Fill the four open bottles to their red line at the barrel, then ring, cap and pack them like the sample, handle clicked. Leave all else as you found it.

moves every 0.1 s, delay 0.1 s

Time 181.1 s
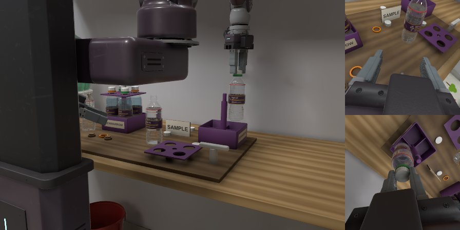C511 R558513506499600499411499454029e527414454 L441551493588543522524500403080e372463497

hold
hold
hold
hold
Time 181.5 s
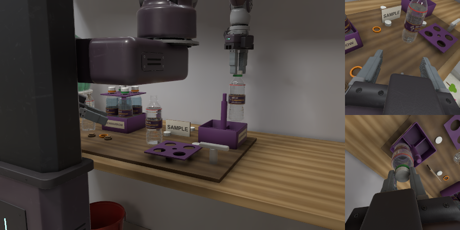C511 R558513506499600499412499453029e527414454 L442551493588543522524500403080e372463497

hold
R499500498 L498501498
R499505498501500500500
R500515498502500500500
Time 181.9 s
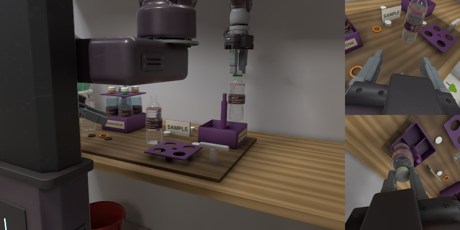C511 R558513506500600500412499453029e527414454 L441551493588543522524500403080e372463497

R500526498502500500500
R500533498502500500500
R500533498
R500525498
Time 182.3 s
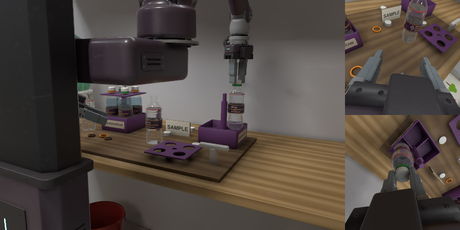C511 R558526506499600502411500454029e530421458 L441551493588543522524500403080e372463497

R499516498
R499510497
R499506498500500500510
R499502498500500500508
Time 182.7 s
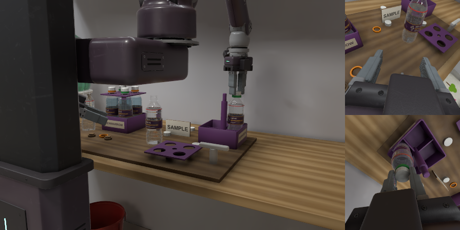C511 R558532506499600502411500454029e531424459 L441551493588543522524500403080e372463497

hold
R500501498
hold
hold
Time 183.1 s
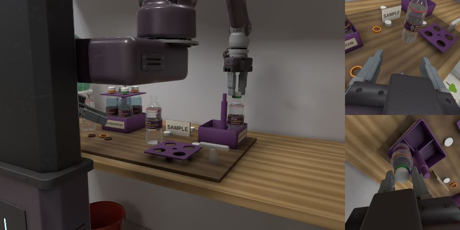C511 R558533506499600502411500453037e531424459 L441551493588543522524500403080e372463497

hold
hold
hold
R499500497
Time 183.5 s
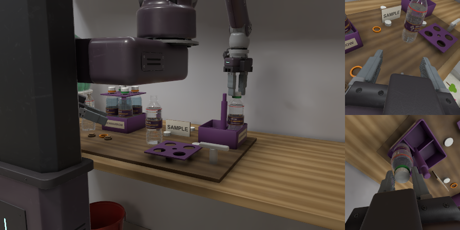C511 R558533506499600502411500453037e531424459 L441551493588543522524500403080e372463497

hold
hold
R499487498
R499475498500499500511
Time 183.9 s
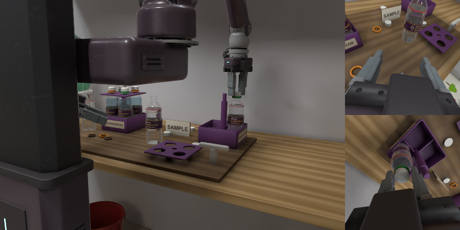C511 R558532506499600502411500453037e530423459 L441551493588543522524500403080e372463497

R496478498500497500500
R492489500500493500500
R485497503500483500500
R476500506500473499500
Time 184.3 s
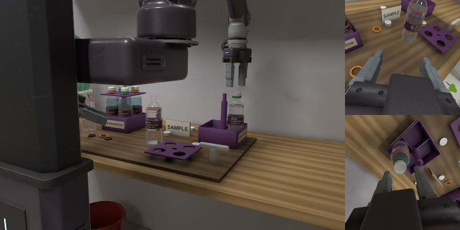C511 R556524507500600502416501446048e527419457 L441551493588543522524500403080e372463497

R466501508500464499500
R458500510500457499500
R455500511500452500500
R454500511500451500500
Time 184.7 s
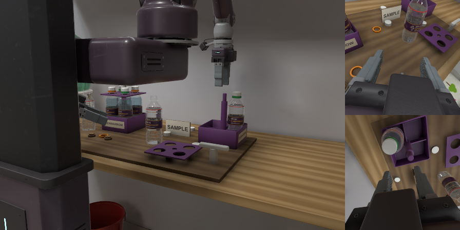C511 R540524512500600502460502408048e518417460 L441551493588543522524500403080e372463497

R454501511500451500500
R454501512500451500500
R455502512500451500500
R456503511500451500500
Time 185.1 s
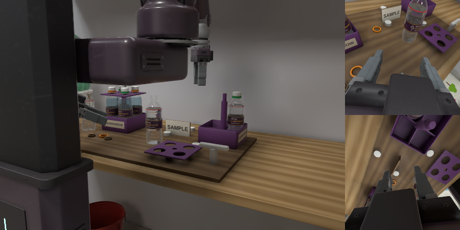C511 R520524518500600501534501406048e507418464 L441551493588543522524500403080e372463497

R459508510500452500500
R462515509500453500500
R468524507500455500500
R473529506500457500500
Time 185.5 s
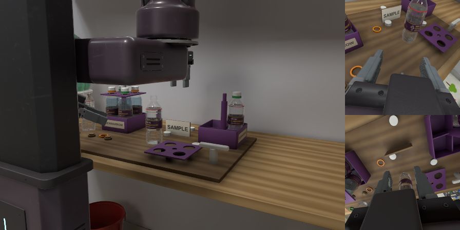C511 R502529523500600501588500453048e498424469 L441551493588543522524500403080e372463497

R476530506500459500500
R476530505500461500500
R476529505501461500500
R477529505501461500500
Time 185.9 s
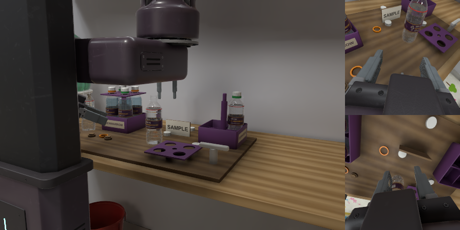C511 R491542526500600500599500513048e491434475 L441551493588543522524500403080e372463497

R477529505500461500500
R478528504500463500500
R482523503501469500500
R487518502501477500500
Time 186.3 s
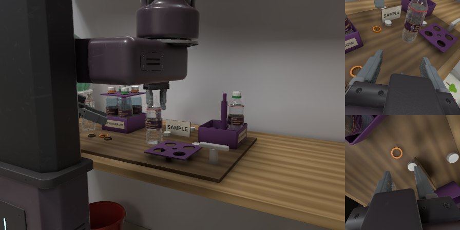C511 R481554529501600499576500566048e485446478 L441551493588543522524500403080e372463497

R493509500501488501500
R498503499
hold
hold
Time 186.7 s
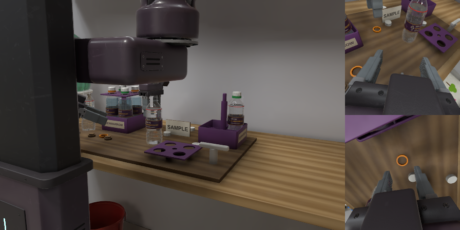C511 R479557530500600500564500577048e484449478 L441551493588543522524500403080e372463497

hold
hold
R501500497
hold
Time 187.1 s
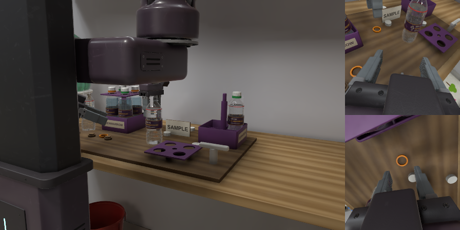C511 R479557531500600500564500577048e485449478 L441551493588543522524500403080e372463497

hold
hold
R500516497500500499500
R499531497
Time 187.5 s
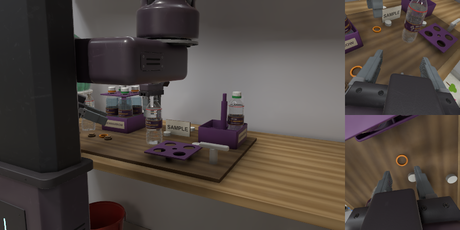C511 R479558531500600500564500577048e484451479 L441551493588543522524500403080e372463497

R499532498
R500527498500499500500
R501522497
R501517496
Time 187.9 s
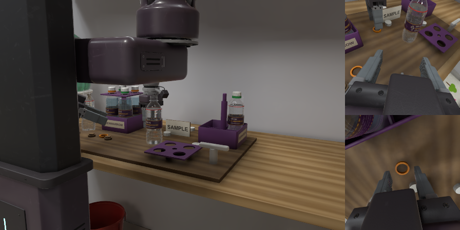C511 R479571530501600499564500577048e484463480 L441551494588543522524500403080e372463497

R500511496
R500506497
hold
hold
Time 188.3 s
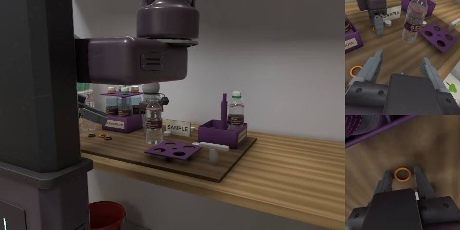C511 R479576530501600499564500577048e484466480 L441551493588543522524500403080e372463497

R500499497500500500482
R500500497
hold
R501500497
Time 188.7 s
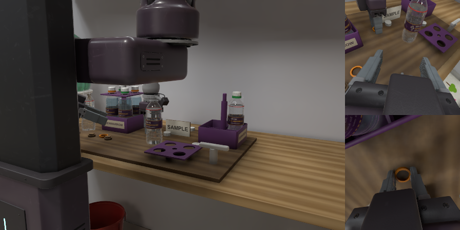C511 R478576530501600499564500577033e484466480 L441551493588543522524500403080e372463497

R501500497501501500496
hold
R500499497500500500500
hold
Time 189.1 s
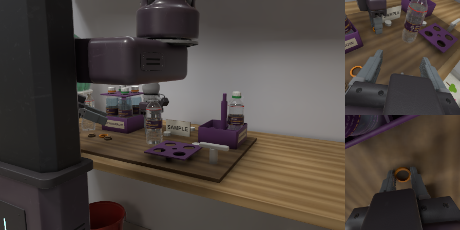C511 R479576530501600500564500577033e484466480 L441551493588543522524500403080e372463497

R501500497
hold
hold
R500485496500498501500
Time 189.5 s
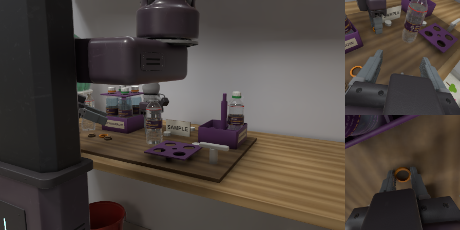C511 R479576530500600500564500577033e484466480 L441551493588543522524500403080e372463497

R500469494501494502500 L500499498500501500500
R500456490501485504500 L507488500500505500500
R501448486500478506500 L516476503500511500500
R502444484499474508500 L528468506500516500500
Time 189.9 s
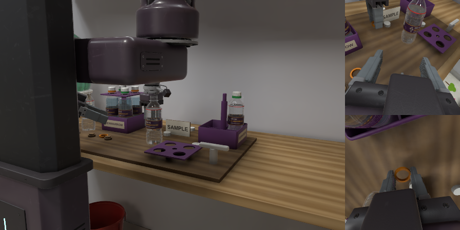C511 R478561528496600501551501586033e486447478 L444547494589543517519500402080e380456503

R502443481499472508500 L537466509500519499500
R502441478500470509500 L541477510501520499500
R502443474500469509500 L540492510501519499500
R503450469499469509500 L533510507500518499500
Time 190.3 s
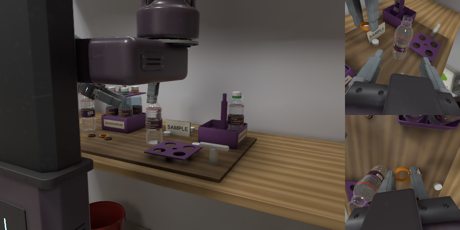C511 R480536520484599498510504599033e491424469 L460536499590543491490500400080e407443512

R504460464499470509500 L523525504500518499500
R506476459499473508500 L512532501501515499500
R507493458499477507500 L505531498501511500500
R506505465500480506500 L501519498500506500500
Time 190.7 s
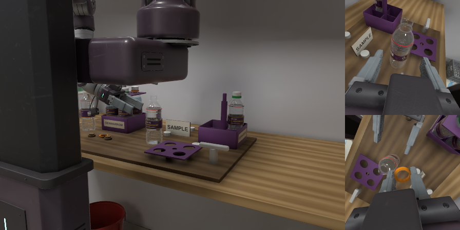C511 R482522505475596490469502595033e496413460 L469546501586542469466500406080e418455517

R504511473500483505500 L500507498
R502509484500490503500
R500504494500496501500
hold
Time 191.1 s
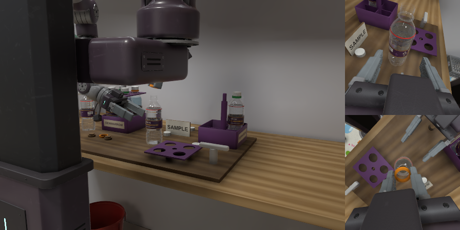C511 R484525496472595484450499587033e497414460 L469549501584542466463500407080e418456517

hold
Re504505511
hold
R500502497501500500500
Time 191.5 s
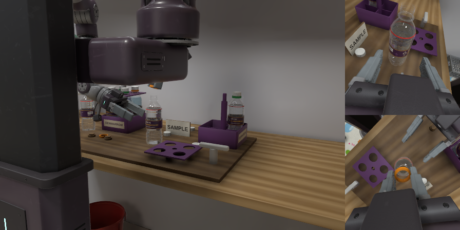C511 R483525496472595484450500586033e497413460 L469549501584542466463500407080e418456517

R501504498502501500500
R501506499503501500500
R501506499503501500500
R501506499
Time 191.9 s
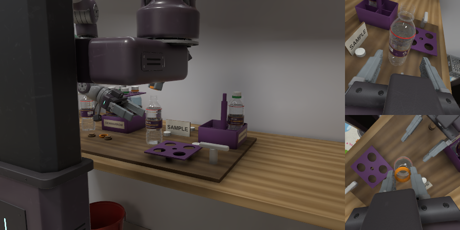C511 R484527497472595487450497587033e497414460 L469549501584542466463500407080e418456517

R501506498
R500506498
R500506498
R500506498
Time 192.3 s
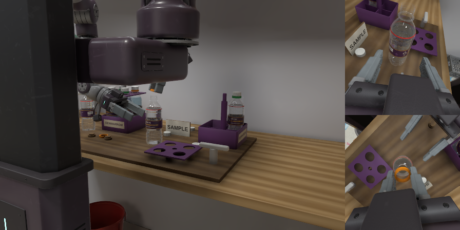C511 R484529497472595488451497587033e497415461 L469549501584542466463500407080e418456517

R500506498
R499504497
R497502497
R497501497
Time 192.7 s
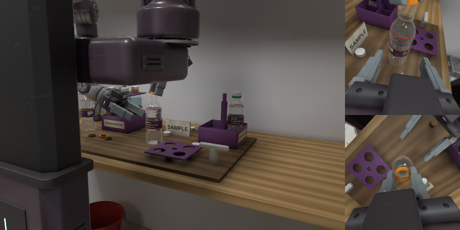C511 R484531496472595488451497587033e497416462 L469549501584542466463500407080e418456517

R498501497501500499500
R499501497504500495500
R499502497506500489500
R499503497508501486500
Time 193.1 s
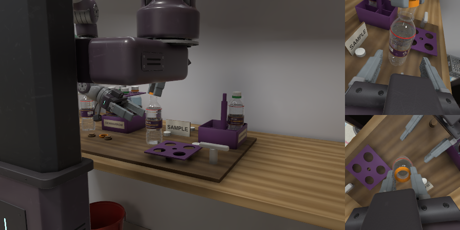C511 R483531496477597492451496587033e494414460 L469549501584542466463500407080e418456517

R499504498508500487500
R500504498507500488500
R501505499506500489500
R501506499504500493500
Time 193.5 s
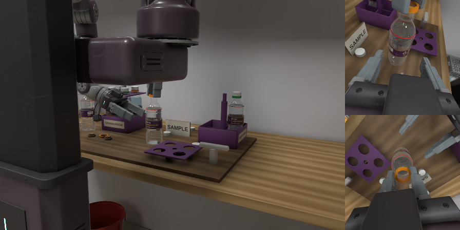C511 R483533496496600503450496587033e487413458 L469549501584542466463500407080e418456517

R500506498
R500506498
hold
R500502498
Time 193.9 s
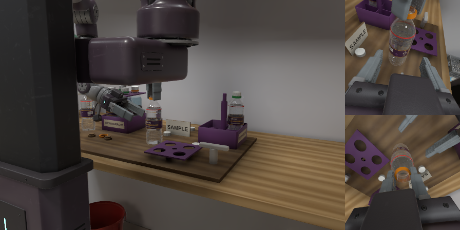C511 R483535496500600504450496586033e486414459 L469549501584542466463500407080e418456517

R500501498
hold
R500501498500500500513
hold
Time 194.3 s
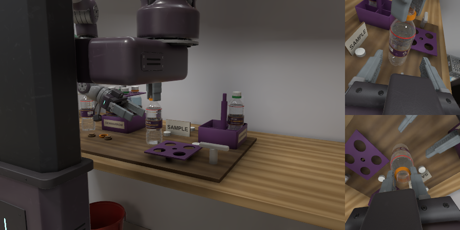C511 R483535496500600505450496586033e486414459 L469549501584542466463500407080e418456517

R500500498
hold
R500499498
R500489498
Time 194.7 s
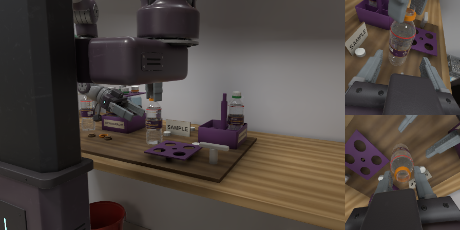C511 R483535496500600504450496586046e486414459 L469549501584542466463500407080e418456517

R501476498500501500500
R503476497500505500500
R507486495500511500500
R512497495500520501500
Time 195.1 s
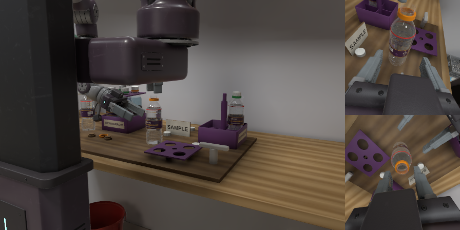C511 R484527496500600505455496589046e488408454 L469549501584542466463500407080e418456517

R517506494499528501500
R522514492499536501500
R525518491499543501500
R526520491499547501500
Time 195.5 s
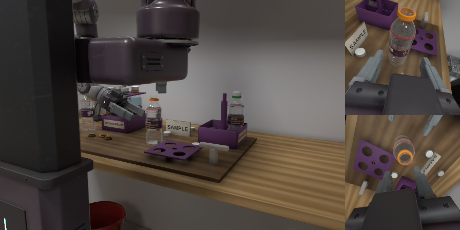C511 R492530493500600503501497600046e493410456 L469549501584542466463500407080e418456517

R525523491500548501500
R523523492500545501500
R521521493500542500500
R520520493500540500500
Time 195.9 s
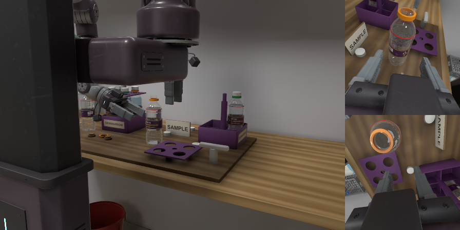C511 R503540490500600502566499575046e500417460 L469549501584542466463500407080e418456517

R519520492500539500500
R519519493500538500500
R519519494500538500500
R519519493499538500500
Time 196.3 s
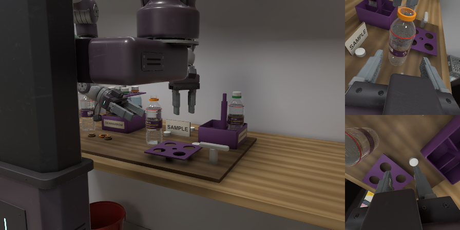C511 R511548488500600501597499525046e507424464 L469549501584542466463500407080e418456517

R519518493500537500500
R516516494500532500500
R512512495500525500500
R506507496500514500500
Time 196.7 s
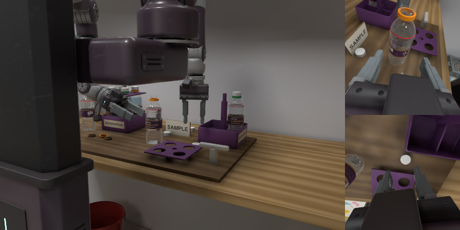C511 R519555486500600500596500473046e513430465 L469549501584542466463500407080e418456517

hold
hold
hold
hold
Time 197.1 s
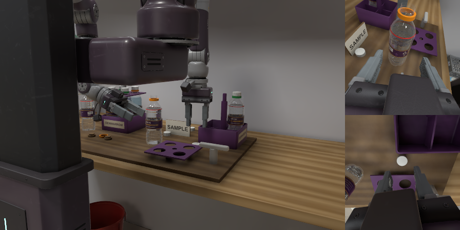C511 R520556485500600500594500466046e514430465 L469549501584542466463500407080e418456517

hold
R499501499
hold
hold
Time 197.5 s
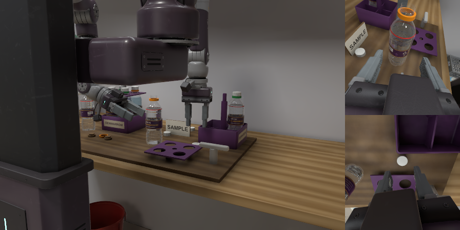C511 R520557486500600500594500466046e514430465 L469549501584542466463500407080e418456517

hold
R501516499
R501530499500501500500
R501532499
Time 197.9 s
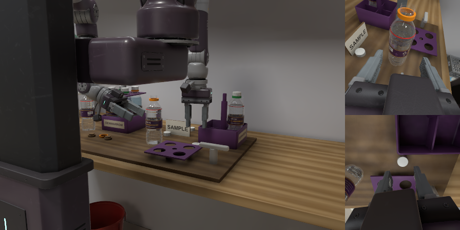C511 R520561486500600500594500466046e515436468 L469549501584542467463500407080e418456517

R500527499
R500521498
R500516498
R499511498
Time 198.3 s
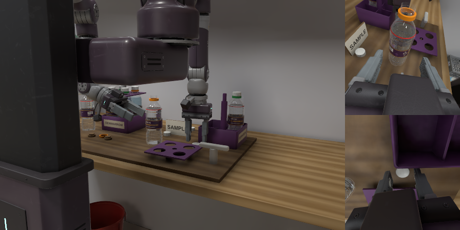C511 R520572486500600500594500465046e516445471 L469549501584542466463500407080e418456517

R500507498
R500503498
hold
hold
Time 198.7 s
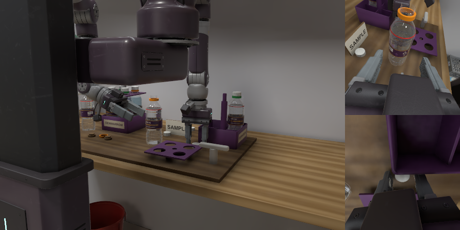C511 R520574486500600500594500465046e516447471 L469549501584542466463500407080e418456517

R500500499500500500479
R500501499
hold
R500501498500500499495
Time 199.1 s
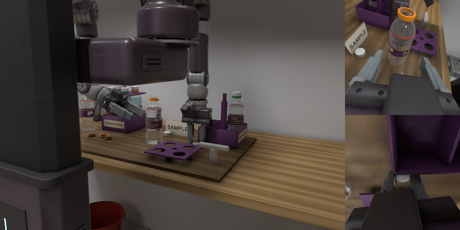C511 R520574486500600500594500465029e516447471 L469549501584542466463500407080e418456517

hold
R500500498501500500493
R500500498501500500504
hold
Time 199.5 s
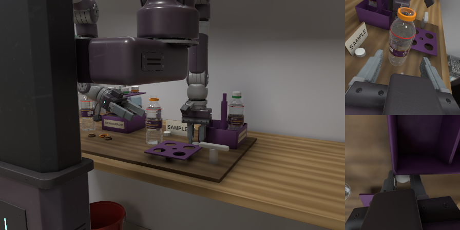C511 R520574486500600501594500465030e516447471 L469549501584542466463500407080e418456517

hold
hold
hold
R497488498500496500500
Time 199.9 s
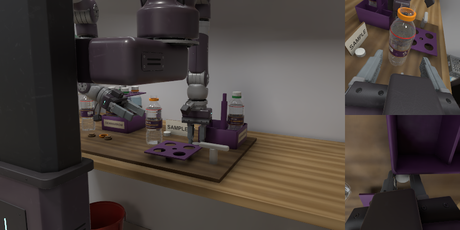C511 R520574486500600501594500466030e516447471 L469549501584542466463500407080e418456517

R495476498500491500500
R492473497499483500500
R488473496499473499500
R484468496500463499500
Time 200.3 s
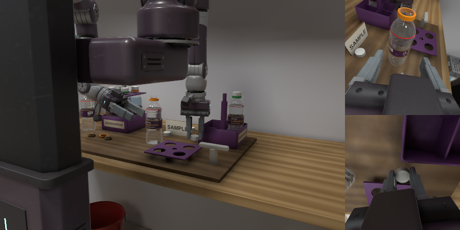C511 R517564485500600500599500485030e512436468 L469549501584542466463500407080e418456517

R481463495500456500500
R480460494499451500500
R479457494499449500500
R478456494499448500500
